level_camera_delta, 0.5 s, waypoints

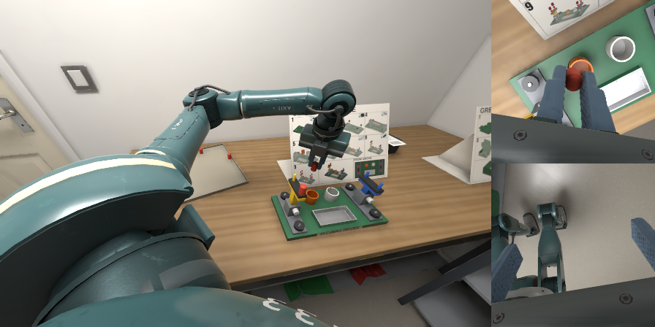R 435 144 -134, 0 100 0, 65 0 -76, 110. L 213 302 398, 11 97 22, 85 2 -52, 16. Base. Head 49 37. Camera 466, 0 60 80, 100 0 0

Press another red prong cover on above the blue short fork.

R500500500 L638486457499529499484 B500500500
